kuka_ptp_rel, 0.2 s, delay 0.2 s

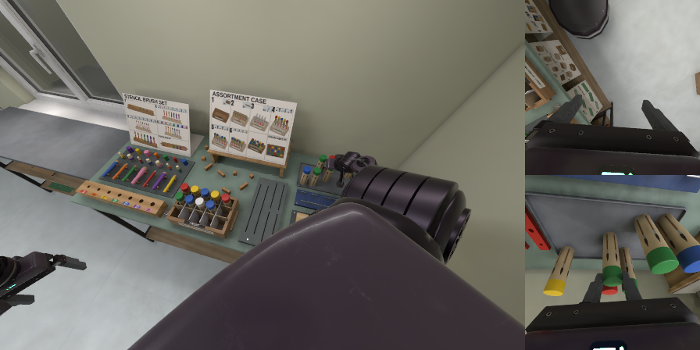R joints -28 28 43 82 -31 -35 52, 306 -676 925, 39 -41 -82, 72 69 0, 34. L joints 95 54 -113 86 -71 4 122, 510 342 1068, 0 0 -100, 0 100 0, 110. Torso joints 932. Base. Head -41 54. Camera 109 -48 1633, 44 -38 -81, -65 -76 0

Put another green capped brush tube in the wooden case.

R: PTP_REL {A1 -0.81, A2 -0.06, A3 4.42, A4 5.03, A5 -6.36, A6 -3.44, A7 3.70}
R: GRIP(30.4)
